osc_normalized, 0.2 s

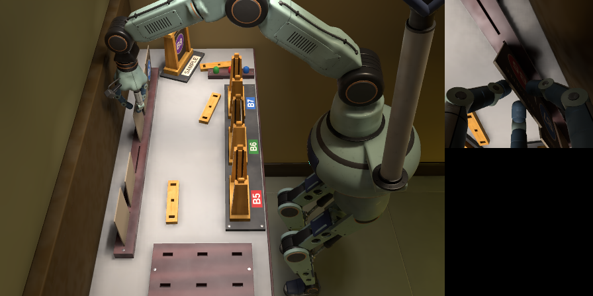R 601 -63 139, 0 0 -100, 49 -87 0, 20, tips 0 -18 146, 15 9 146, -16 9 147. Base. Camera 336 952 1095, 0 -66 -75, -100 0 -1

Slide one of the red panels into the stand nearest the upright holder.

[-0.006, -0.013, -0.003, 0.000, 0.000, 0.000, 0.72, 0.000, 0.000, 0.000, 0.000, 0.000, 0.000, 0.000, 0.000, 0.000, 0.000, 0.000, 0.000]
